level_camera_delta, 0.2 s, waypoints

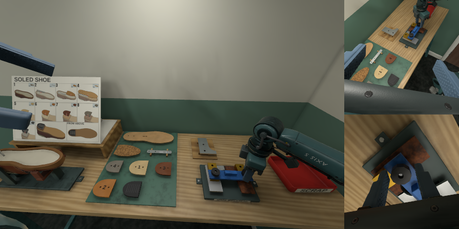R 279 448 301, 1 100 0, -49 1 -87, 42. L -188 65 170, 72 56 42, 35 23 -91, 110. Base. Camera 531, 0 54 84, 100 0 0

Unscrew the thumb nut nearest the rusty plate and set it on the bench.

R500501500500500500500 L500500500 B500500500
